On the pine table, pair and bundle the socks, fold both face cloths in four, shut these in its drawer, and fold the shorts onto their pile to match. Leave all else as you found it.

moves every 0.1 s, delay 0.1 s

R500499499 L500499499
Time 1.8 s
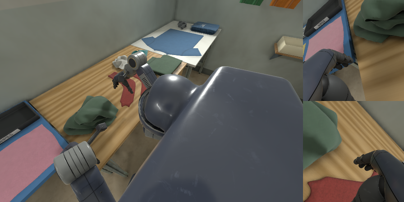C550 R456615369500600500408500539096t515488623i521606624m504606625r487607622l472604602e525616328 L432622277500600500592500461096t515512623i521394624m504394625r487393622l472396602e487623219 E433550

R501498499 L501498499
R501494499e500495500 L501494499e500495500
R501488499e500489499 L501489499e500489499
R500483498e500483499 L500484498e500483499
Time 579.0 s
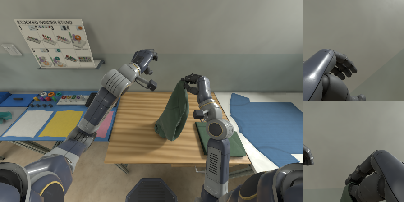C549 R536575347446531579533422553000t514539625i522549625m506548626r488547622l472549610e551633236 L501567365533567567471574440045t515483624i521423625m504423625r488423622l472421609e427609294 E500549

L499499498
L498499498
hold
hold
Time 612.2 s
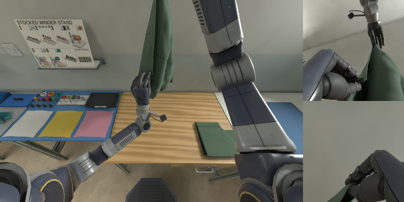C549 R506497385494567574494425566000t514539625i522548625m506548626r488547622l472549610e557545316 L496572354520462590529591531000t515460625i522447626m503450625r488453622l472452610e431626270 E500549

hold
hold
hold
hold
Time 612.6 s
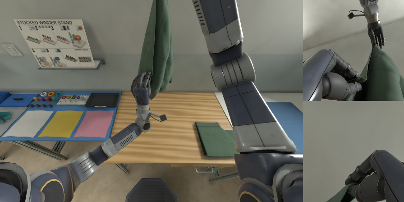C549 R506497385494567574494425566000t514539625i522548625m506548626r488547622l472549610e557545316 L496572354520462590529591531000t515460625i522447626m503450625r488453622l472452610e431626270 E500549

hold
hold
hold
hold
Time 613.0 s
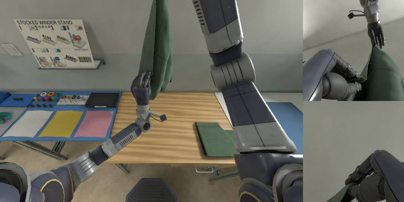C549 R506497385494567574494425566000t514539625i522548625m506548626r488547622l472549610e557545316 L496572354520462590529591531000t515460625i522447626m503450625r488453622l472452610e431626270 E500549

hold
hold
hold
hold
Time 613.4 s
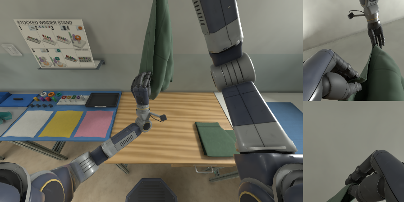C549 R506497385494567574494425566000t514539625i522548625m506548626r488547622l472549610e557545316 L496572354520462590529591531000t515460625i522447626m503450625r488453622l472452610e431626270 E500549

hold
hold
hold
hold
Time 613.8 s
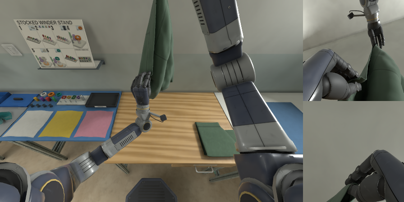C549 R506497385494567574494425566000t514539625i522548625m506548626r488547622l472549610e557545316 L496572354520462590529591531000t515460625i522447626m503450625r488453622l472452610e431626270 E500549

hold
hold
hold
hold
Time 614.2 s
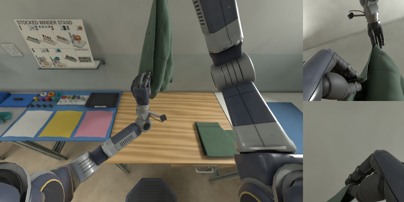C549 R506497385494567574494425566000t514539625i522548625m506548626r488547622l472549610e557545316 L496572354520462590529591531000t515460625i522447626m503450625r488453622l472452610e431626270 E500549

hold
hold
R505501498 L495501499498502501500
R511505498499501500500 L489503500497504502500
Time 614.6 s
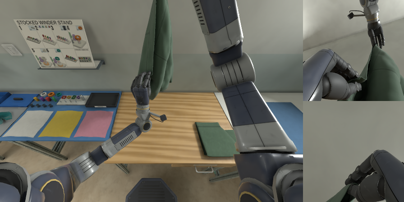C549 R506497385494567574494425566000t514539625i522548625m506548626r488547622l472549610e558545316 L496573354521463590529591531000t515460625i522447626m503450625r488453622l472452610e430626269 E500549

R517511498499501501500 L482504501495506503500
R522515498499500502500 L477504503493508504500
R525519497 L475503505492509505500e475497482
R526521497499501501500 L475502506492509505500e471492488
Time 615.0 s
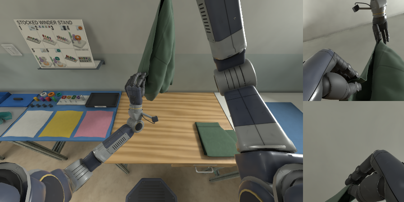C549 R513502385494567574496426567000t514539625i522549625m506548626r488547622l472549610e563550316 L489575355530471591527594522000t515459625i522447626m503450625r488453622l472452610e425627262 E500549

R525523497499501502500 L475500506492509505500
R523524496 L476499507492509505500
R521525495499500501500 L477498508492509505500
R520525495498501501500 L479497508492509504500
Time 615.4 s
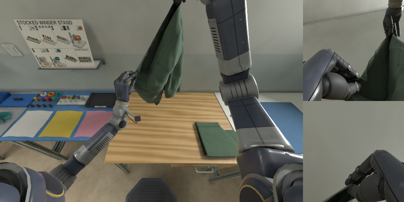C549 R524513384492568573498426568000t514539625i522549625m506549626r488547622l472549610e572562315 L478576359544485588521598506000t515459625i522447626m503450625r488453622l472452610e412622258 E500549

R519526495498501501500 L481495508492509504500
R518527494499500502500e515527490 L482494508492508505500
R517528493499500502500e516527488 L483493509492508505500
R516529493e513527487 L485492510492508504500
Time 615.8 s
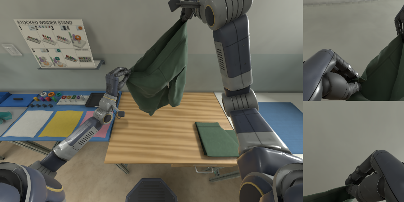C549 R533527382491569572501428569000t514539625i522549625m506549626r488547622l472549610e580577309 L469574363558501581513599489000t515459625i522447626m503450625r488453622l472452610e394608260 E500549

R514530494499501501500e510528486 L486491510493508504500
R512530493 L488491510493508505500
R511530493499500501500 L490490510493508505500
R510531493499500501500 L491489511493508504500
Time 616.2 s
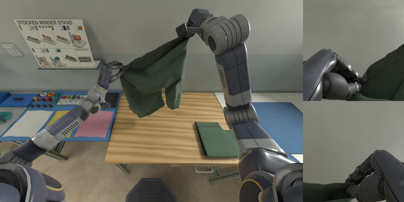C549 R538539380491569571502428570000t514539625i522549625m506549626r488547622l472549610e584587304 L465572368567513573505597478000t515459625i522447626m503450625r488453622l472452610e385594264 E500549

R508532492499501501500 L493489511493508504500
R507532492499501502500 L495489510492508505500
R505530493 L496489510493507505500
R504528493499500501500e501522481 L497489510494507504500
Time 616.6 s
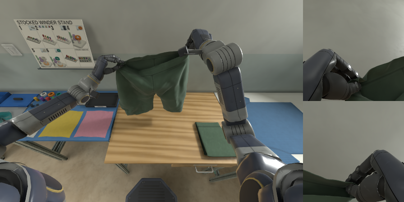C549 R542556377489570571505429571000t514539625i522549625m506549626r488547622l472549610e584603293 L461567373575527560494594465000t515459625i522447626m503450625r488453622l472452610e380567272 E500549

R503522494 L498491507495505503500
R502514496 L500493504497503502500
R501506497499500500500
L499498499
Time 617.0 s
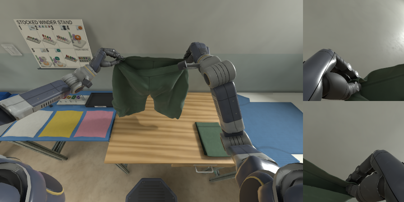C549 R542564375488570570505430571000t514539625i522549625m506549626r488547622l472549610e584608289 L461565376578534553488591460000t515459625i522447626m503450625r488453622l472452610e380557275 E500549

L499499498500500500500
hold
L500500498
hold
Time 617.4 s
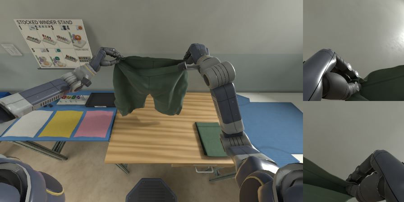C549 R542564375488571570505430572000t514539625i522549625m506549626r488547622l472549610e584608289 L461564377578534553487591460000t515459625i522447626m503450625r488453622l472452610e381557275 E500549

hold
hold
hold
hold
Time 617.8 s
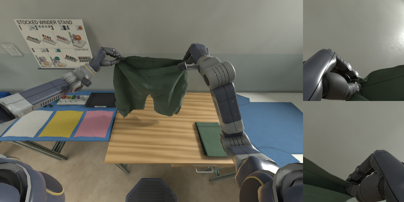C549 R542564375488571570505430572000t514539625i522549625m506549626r488547622l472549610e584608288 L461564377578534553487591460000t515459625i522447626m503450625r488453622l472452610e381557275 E500549

hold
hold
hold
hold
